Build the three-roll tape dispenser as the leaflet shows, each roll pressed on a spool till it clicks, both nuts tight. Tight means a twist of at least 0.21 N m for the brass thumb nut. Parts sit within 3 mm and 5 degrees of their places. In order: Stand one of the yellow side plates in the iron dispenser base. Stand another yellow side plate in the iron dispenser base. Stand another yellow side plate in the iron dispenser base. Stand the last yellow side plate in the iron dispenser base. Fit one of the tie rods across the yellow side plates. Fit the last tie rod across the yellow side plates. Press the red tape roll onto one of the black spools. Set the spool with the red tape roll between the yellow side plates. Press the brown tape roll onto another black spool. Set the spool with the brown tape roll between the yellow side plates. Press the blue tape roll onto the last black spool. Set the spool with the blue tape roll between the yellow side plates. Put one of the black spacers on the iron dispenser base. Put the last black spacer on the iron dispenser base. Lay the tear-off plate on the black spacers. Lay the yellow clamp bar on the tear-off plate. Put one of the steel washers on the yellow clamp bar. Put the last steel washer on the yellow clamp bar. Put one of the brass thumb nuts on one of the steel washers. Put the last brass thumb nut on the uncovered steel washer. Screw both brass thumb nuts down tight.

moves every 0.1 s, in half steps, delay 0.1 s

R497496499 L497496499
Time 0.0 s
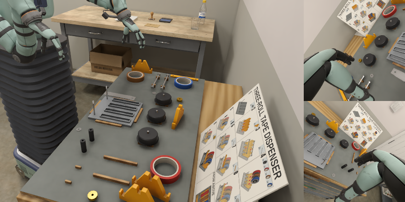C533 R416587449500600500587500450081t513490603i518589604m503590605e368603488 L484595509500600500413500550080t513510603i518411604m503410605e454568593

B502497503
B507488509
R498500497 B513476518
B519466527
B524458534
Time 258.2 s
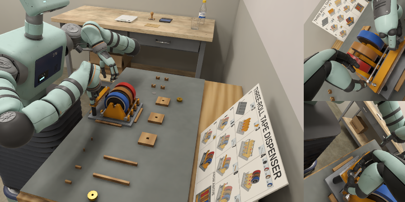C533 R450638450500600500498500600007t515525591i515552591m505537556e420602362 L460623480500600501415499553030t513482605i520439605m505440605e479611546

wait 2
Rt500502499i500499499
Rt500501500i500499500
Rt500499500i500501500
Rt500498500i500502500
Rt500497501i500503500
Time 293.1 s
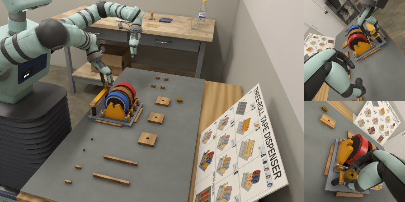C533 R456634482500600500574500432020t513523604i520555605m505555605e426562430 L483616523500600500492500600018t514482593i514438596m505464566e433576598

Lt499522505i504482503m501450527
Li504492500m501468511
Lt499505498i502497499m501479501
Lt499503499
hold
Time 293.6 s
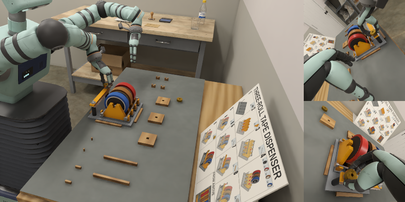C533 R456634482500600500574500432020t513523604i520555605m505555605e426562430 L483616523500600500492500600080t513509604i519412605m505416606e433576598

hold
Rt502511497i498492498m500495498 L514504490500492500500t500492501i500506501m500503500
Rt501503500i499498500m500499500 L532514480500484500500t500486501i500512501m500509500
Rt500499500i500501500m500501500 L549524469502476499500t500484501i500515501m500512500
Rt500499500m500501500 L565528460502468499500t500487500i500512500m500512500e544506458
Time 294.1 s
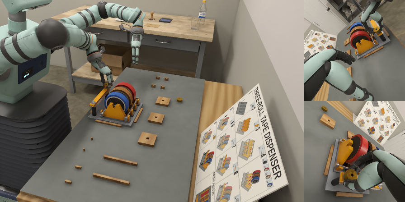C533 R456634482500600500574500432021t513522604i520556605m505555605e426562430 L487618521499600499486500599076t513504604i520417605m506413605e436577596

Rt500498500i500502500m500502500 L574532455499464498500t500488500i500512500m500512500
Rt500498500i500502500m500503500 L576534452499462498500t500493500i500505500m500512500
Rt500494500i500507500m500507500 L576534452501462498500t500495500i500505500m500505500
Ri500506500 L576534454501462496500i500503500m500505500
L576534452499460496500t500497500i500502500m500500499
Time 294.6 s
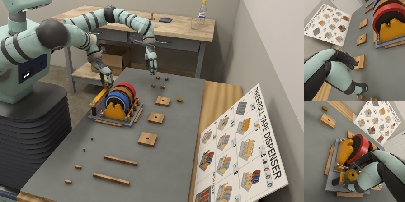C533 R456634482500600500574500432026t513520605i520558605m505558605e426562430 L505626510498600500458499591045t513489604i520431605m506430605e448580583

R498494499 L576534452499460496500t500493499i500503499m500503499e542512423
R498482499e493486504 L576534452501462498500t500499500i500501500m500501500
R497470497 L576534452501462498500t500496500i500503500m500503500
R497462490500494500500 L574532455501462496500t500503500i500499500m500501500
R496462478500488500500 L569530459501464496500t500503500m500501500
